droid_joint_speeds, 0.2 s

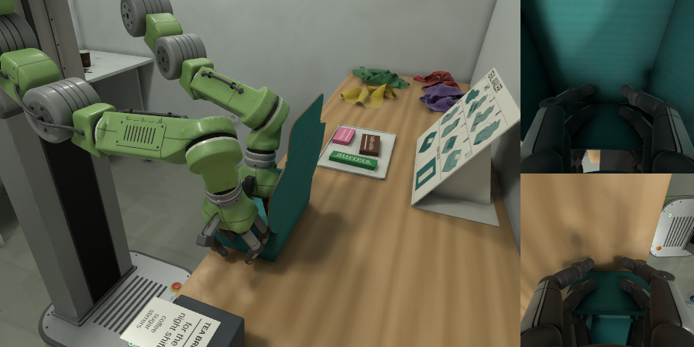R joints 3 3 40 53 53 -116 -142, 552 -160 839, 5 25 -97, -100 2 -4, 36, tips 19 -26 147, 18 26 147, -18 26 147, -18 -26 147. L joints -27 23 29 36 42 -98 -126, 551 -98 828, 1 -24 -97, 100 -2 1, 36, tips 18 26 146, 18 -26 147, -18 -25 147, -18 26 146. Torso joints 764. Base. Camera 783 -632 1317, -32 80 -51, 92 39 2

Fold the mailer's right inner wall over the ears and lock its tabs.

[0.00, 0.00, 0.00, 0.00, 0.00, 0.00, 0.00, 0.71, 0.000, 0.000, 0.000, 0.000, 0.000, 0.000, 0.000, 0.000, 0.000, 0.000, 0.000, 0.000, 0.00, 0.03, -0.04, -0.02, -0.02, 0.04, -0.03, 0.71, 0.000, 0.000, 0.000, 0.000, 0.000, 0.000, 0.000, 0.000, 0.000, 0.000, 0.000, 0.000, 0.000, 0.000, 0.000, 0.00]
